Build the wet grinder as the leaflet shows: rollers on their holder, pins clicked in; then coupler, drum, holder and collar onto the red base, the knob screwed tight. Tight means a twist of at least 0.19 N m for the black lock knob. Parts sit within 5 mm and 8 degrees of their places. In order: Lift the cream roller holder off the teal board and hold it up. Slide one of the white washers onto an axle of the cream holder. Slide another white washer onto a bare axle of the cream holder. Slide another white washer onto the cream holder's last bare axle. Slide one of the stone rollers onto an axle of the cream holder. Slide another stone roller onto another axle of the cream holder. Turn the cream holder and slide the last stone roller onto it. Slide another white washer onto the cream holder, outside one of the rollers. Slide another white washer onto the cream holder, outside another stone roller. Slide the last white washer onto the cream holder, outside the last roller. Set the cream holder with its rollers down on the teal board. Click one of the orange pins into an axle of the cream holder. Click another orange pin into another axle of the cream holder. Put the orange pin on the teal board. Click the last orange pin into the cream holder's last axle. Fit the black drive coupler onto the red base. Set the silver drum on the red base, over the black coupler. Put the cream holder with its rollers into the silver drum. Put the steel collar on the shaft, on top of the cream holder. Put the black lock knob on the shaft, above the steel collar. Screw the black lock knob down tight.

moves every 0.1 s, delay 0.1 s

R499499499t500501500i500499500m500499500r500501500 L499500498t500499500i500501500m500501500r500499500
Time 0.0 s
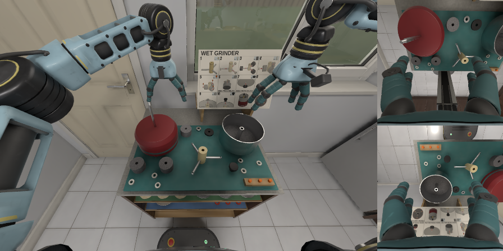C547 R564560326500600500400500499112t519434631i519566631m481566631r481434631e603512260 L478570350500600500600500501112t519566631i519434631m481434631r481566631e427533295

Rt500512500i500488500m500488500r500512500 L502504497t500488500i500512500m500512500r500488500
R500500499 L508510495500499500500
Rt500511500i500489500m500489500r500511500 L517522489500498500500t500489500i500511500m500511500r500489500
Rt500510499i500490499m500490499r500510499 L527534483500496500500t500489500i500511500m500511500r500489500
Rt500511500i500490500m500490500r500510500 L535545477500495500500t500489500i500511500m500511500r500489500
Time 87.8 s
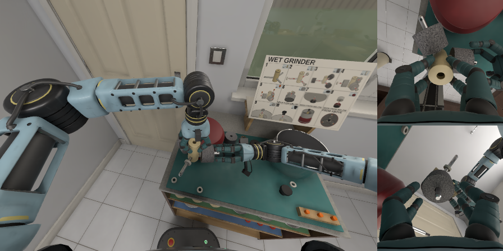C547 R529608312400502498499424435073t519455631i519544631m481544631r481455631e620564258 L503596311499600500599501513018t519518630i519483630m481484630r481516630e428543297

R540506526511497475500 L498496498501480499500i507539473m507538473r508463475
R528508534515496467500 L498495498501471499500i507539474m507538474r508463476
R521509540517494462500 L498495498501464499500i507539474m507538474r508463476
R517509543517492460500e489479528 L498495498501460499500i507539473m507538473r508463475
R516509543516491459500e483476534 L499496498501457500500i507539473m507538473r508463475
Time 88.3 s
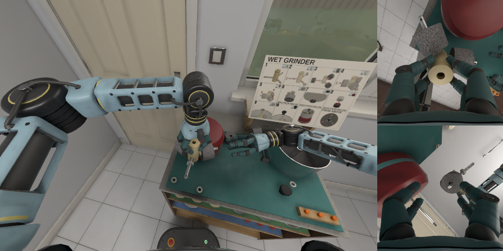C547 R543612322406534496480438424072t519456631i519544631m481544631r481456631e620560259 L503596311499600500592501540018t519518630i519483630m481484630r481516630e427543297

R516509544516489458500e478472538 L499496498501456500500i507539473m507538473r508463475
R516509544515488458500 L499496498501456500500i508539474m507538474r508463476
R515509544514487458500 L498495498501456499500i508539474m507538474r508463476
R514510544512486458500 L498495498501456499500i508539473m507538473r508463475
R514510543511484458500 L498495498501456500500i508539473m507538473r508463475
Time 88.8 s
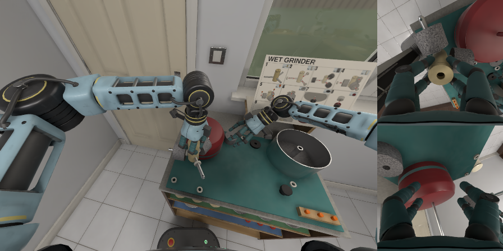C547 R551617339439579496468470410072t519456631i519544631m481544631r481456631e612550273 L503596310499600500553500585019t519518630i519483630m481484630r481516630e427541297

R513512541509484459500 L498495498501456500500i508539473m507538473r508463475
R512515538507485462500 L498496498501457500500i508539474m507538474r508463476
R509523530506488469500 L499496498501457500500i508539474m507538474r508463476
R506530522504491477500e462514525 L499495498501457500500i508539474m507538474r508463476
R503531512503494486500e474519518 L499495498501457500500i508539473m507538473r508463475
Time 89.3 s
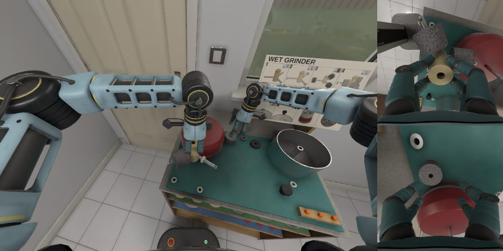C547 R557624355487599497479495402072t519456631i519544631m481544631r481456631e593544289 L503595310500600500494500600019t519518630i519483630m481484630r481516630e427539296

R501527505e485518510 L499495498501459500500t498475487i508539473m507538473r508463475
R499518500 L499496498500466500500i508539474m507538474r508463476
L499496498500475500500i508539474m507538474r508463476
R499503498501500499500 L499496498500485500500i508539474m507538474r508463476
Li508539474m507538474r508463476
